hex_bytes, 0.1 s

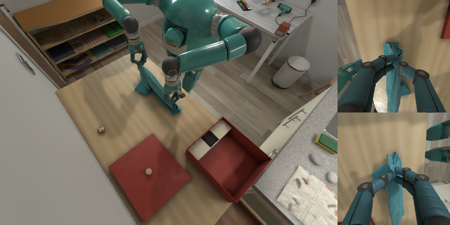R -161 664 715, 4 100 4, 81 -6 58, 0, tips 0 -9 145, 12 8 146, -12 8 146. L 30 664 452, 7 100 4, -81 8 -57, 0, tips 0 6 144, 12 -4 146, -12 -5 146. Base. Camera 799, 1 87 49, 100 -1 0

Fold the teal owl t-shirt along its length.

7FA7B083B7C67FD7FFFFF80080080080080080080080080080184A8428218017FEFFF800800800800800800800800800800800800
